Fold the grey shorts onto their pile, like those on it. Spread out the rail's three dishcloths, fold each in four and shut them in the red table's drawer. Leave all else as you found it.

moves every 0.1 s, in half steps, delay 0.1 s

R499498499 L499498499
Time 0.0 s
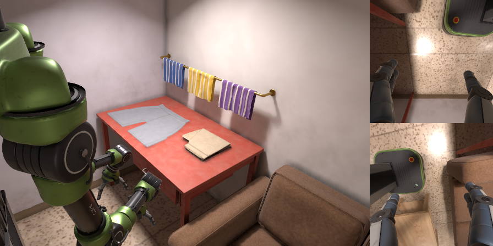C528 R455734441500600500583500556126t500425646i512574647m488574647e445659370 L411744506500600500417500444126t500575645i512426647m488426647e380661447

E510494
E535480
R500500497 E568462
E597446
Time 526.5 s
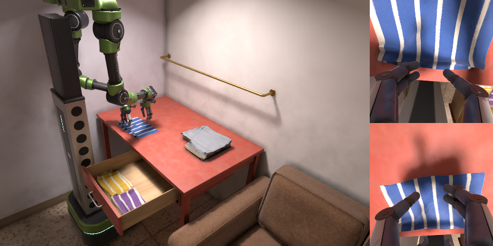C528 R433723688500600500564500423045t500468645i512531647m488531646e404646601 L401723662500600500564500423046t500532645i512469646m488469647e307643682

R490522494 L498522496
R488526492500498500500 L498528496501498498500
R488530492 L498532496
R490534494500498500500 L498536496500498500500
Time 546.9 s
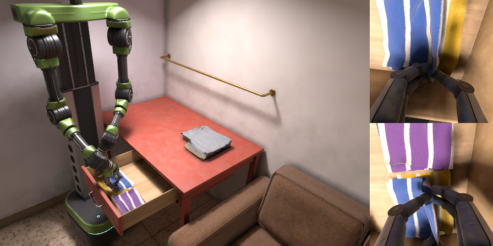C528 R403763540504600503424505435000t500492642i512508644m488508644e329664571 L380763569504600503424505435000t500506641i512493644m488493644e402664652

hold
hold
hold
R497502500499500501500 L497502500
R496506498 L494506500
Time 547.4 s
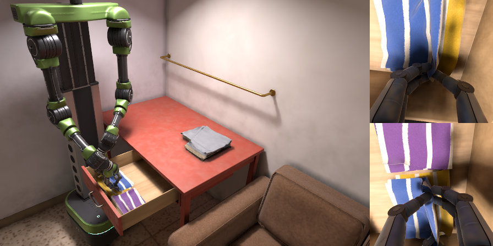C528 R403764540504600503424504435000t500492642i512508644m488508644e329664571 L379764568503600502424504436000t500506641i512493644m488493644e402664652

R493510495498500504500 L492510497499500501500
R491512492 L490512495497500503500
R489514491497500503500 L489514494496500504500
R489516494497500503500 L488514492
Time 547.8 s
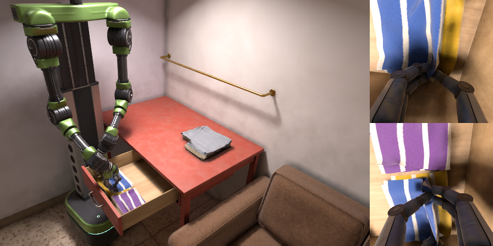C528 R402766539502600502424502435000t500492642i512508644m488508644e330664570 L378766568502600501424502435000t500506641i512493644m488493644e402664651

R492512494 L489514494497500503500
R493510495497500503500 L493510495
L496506498
hold
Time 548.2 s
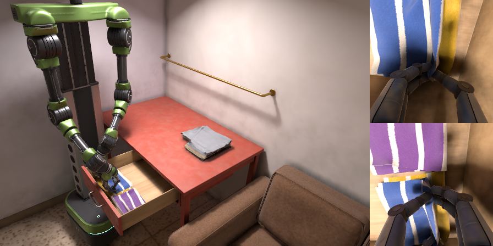C528 R400768537500600500424500435000t500492642i512508644m488508644e331664569 L377768566500600500424500435000t500506641i512493644m488493644e401664648

hold
R499498501
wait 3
Rt500513493i500489495m500489495 Lt500488494i500511495m500511495
Rt500502498i500499499m500499498 Lt500499499i500501499m500501499
Rt500489503i500510502m500510502 Lt500512503i500489502m500490502
Rt500485503i500514502m500514502 Lt500517504i500485502m500486502
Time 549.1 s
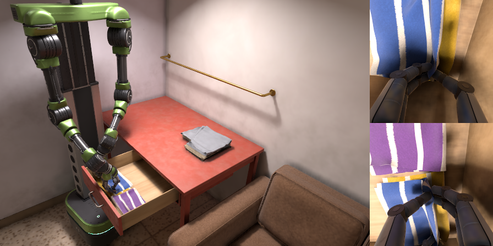C528 R400768537500600500424500435002t500491642i512509644m488510644e330664570 L376768566500600500424500435000t500508642i512491644m488491645e401663648

Rt500484504i500514503m500514503 Lt500517504i500485502m500486502
Rt500492501i500508501m500508501 Lt500509502i500492501m500492501
Rm500503500
hold
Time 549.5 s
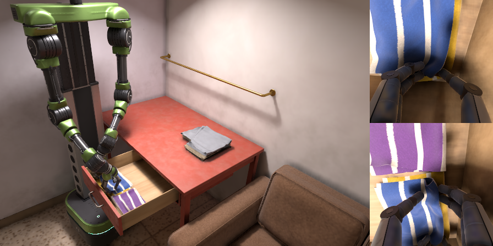C528 R400768537500600500424500435029t500477645i512522647m488522647e331664569 L376768566500600500424500435028t500523646i512478646m488478647e401663648

hold
R497500500 L497500500
hold
R497498500
R497498500 L497498500
R496498498 L496498498
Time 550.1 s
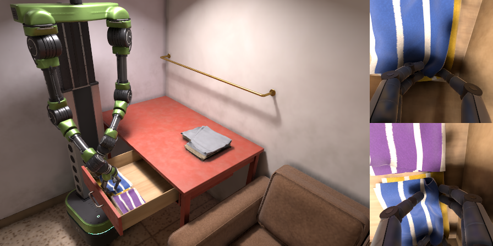C528 R400768537500600500424500435029t500477645i512522646m488522646e330664570 L376768566500600500424500435028t500523646i512478646m488478647e401663647

R496496498 L496496498
R497492500 L497492500
R497484500 L497482500
R496474501 L494474500
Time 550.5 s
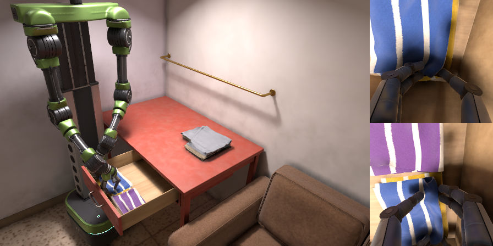C528 R400768536500600500424500435029t500477645i512522646m488522646e330664570 L376768565500600500424500435028t500523646i512478646m488478647e401663647

R494464500 L496464498
R493454498 L497456500
R493448495 L500448503
R493446495 L501444504
